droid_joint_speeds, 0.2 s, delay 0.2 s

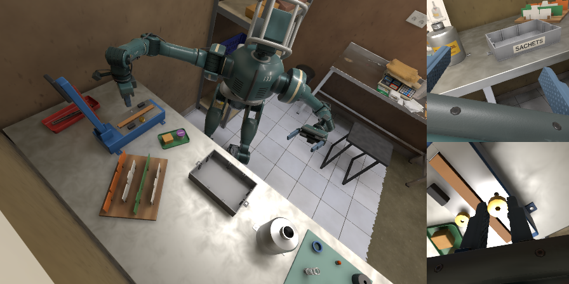R joints 119 73 -99 79 -85 110 56, 430 -508 930, 0 0 -100, -76 -65 0, 24. L joints -36 54 47 139 -67 34 -60, 382 272 946, 75 -66 -6, -62 -66 -42, 110. Torso joints 210. Base. Camera 982 -134 1585, -59 3 -81, -21 96 19

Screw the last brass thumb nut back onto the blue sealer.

[-0.10, 0.00, 0.13, -0.03, -0.01, 0.03, -1.91, 1.00, 0.00, 0.00, 0.00, 0.00, 0.00, 0.00, 0.00, 0.00, 0.000, 0.000, 0.000, 0.00]
